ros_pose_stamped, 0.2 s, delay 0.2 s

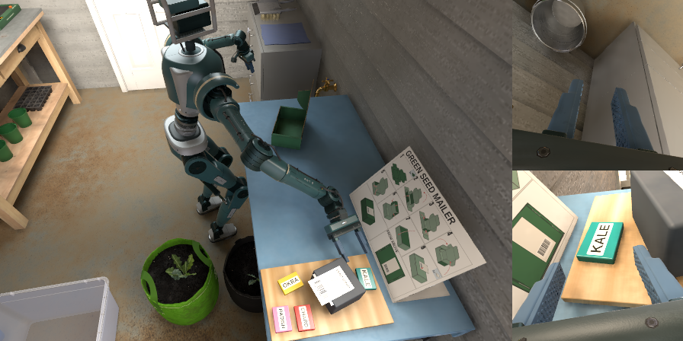R 241 -889 55, -5 -93 -38, -100 5 0, 70. L 430 295 62, 31 3 -95, -13 99 -1, 30. Base. Camera -243 -1124 975, 29 58 -76, 89 -45 0
right_pose: {position: {x: 0.2412, y: -0.8895, z: 0.0551}, orientation: {x: 0.571, y: -0.602, z: 0.385, w: 0.405}}
right_gripper: {position: 0.0700}
left_pose: {position: {x: 0.4296, y: 0.2948, z: 0.0617}, orientation: {x: -0.063, y: 0.986, z: 0.005, w: 0.157}}
left_gripper: {position: 0.0302}
base: {forward: 0.0000, left: 0.0000, turn_left: 0.000}

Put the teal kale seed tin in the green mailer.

right_pose: {position: {x: 0.2407, y: -0.9102, z: 0.0458}, orientation: {x: 0.558, y: -0.602, z: 0.392, w: 0.416}}
left_pose: {position: {x: 0.4293, y: 0.2952, z: 0.0617}, orientation: {x: -0.063, y: 0.986, z: 0.005, w: 0.157}}
